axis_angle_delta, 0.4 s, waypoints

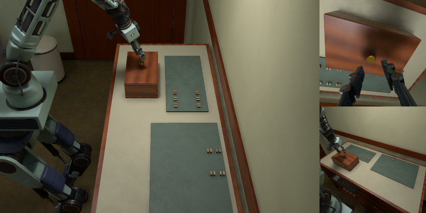R 455 355 178, 31 15 -94, -49 87 -2, 44. Base. Camera 528 -906 1077, 1 71 -71, 100 -1 1

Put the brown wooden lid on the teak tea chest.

position: -4.8 0.1 6.7; gripper: 8.9
base: -0.1 0.0 0.0
